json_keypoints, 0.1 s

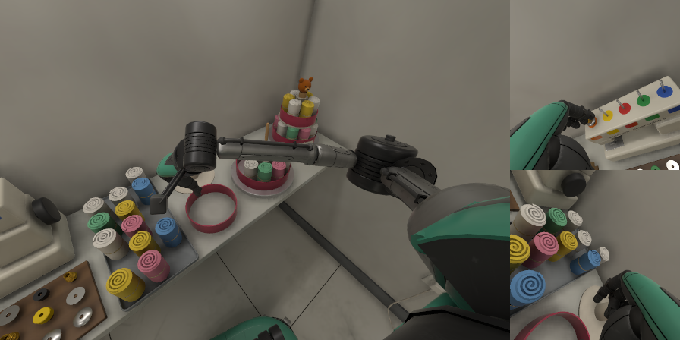R 480 -16 122, 16 -18 -97, 74 67 -1, 37, tips 15 11 124, 15 82 125, 6 44 74, -10 40 66, -21 39 59. L 352 418 340, 1 0 -100, -86 -51 -1, 96, tips 15 12 123, 21 -106 124, 4 -106 125, -13 -107 122, -28 -104 102. Base. Head -24 39. Camera 134 -35 512, 62 -32 -72, -40 -91 5
{"right": {"points": [461.0, 5.8, 238.2, 458.8, -35.1, 121.9, 501.0, 2.9, 121.6], "thumb": [15.3, 11.3, 124.2], "index": [15.0, 82.1, 125.4], "middle": [6.3, 44.0, 73.8], "ring": [-9.5, 39.9, 66.4], "little": [-21.4, 39.3, 59.5]}, "left": {"points": [351.0, 418.1, 459.7, 302.6, 388.0, 339.3, 402.2, 447.4, 340.2], "thumb": [15.1, 12.0, 123.1], "index": [21.1, -105.7, 124.2], "middle": [4.0, -106.2, 125.3], "ring": [-12.5, -106.9, 121.6], "little": [-28.1, -104.4, 102.2]}, "base": [0.0, 0.0, 0.000], "head": [-0.417, 0.681]}

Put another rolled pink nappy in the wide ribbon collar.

{"right": {"points": [455.5, 35.2, 239.5, 452.9, 0.9, 121.1, 489.2, 45.0, 121.2], "thumb": [15.3, 10.8, 124.3], "index": [15.0, 82.3, 125.4], "middle": [6.3, 44.1, 73.4], "ring": [-9.5, 39.8, 66.4], "little": [-21.3, 39.3, 59.6]}, "left": {"points": [351.0, 418.2, 459.7, 302.6, 388.0, 339.2, 402.2, 447.4, 340.1]}}
